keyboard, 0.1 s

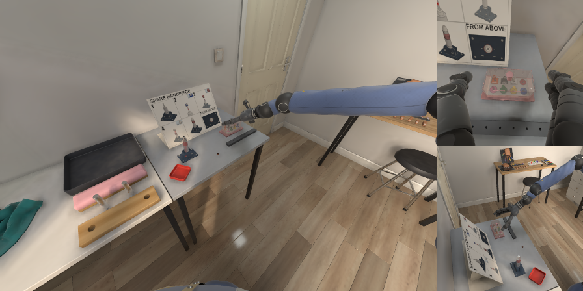R 105 491 821, -50 57 65, 79 -1 62, 152, tips 0 -89 176, 15 87 178, -15 87 178. Base. Camera 598, 0 66 75, 100 0 0

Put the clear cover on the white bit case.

> d4 r9 s6
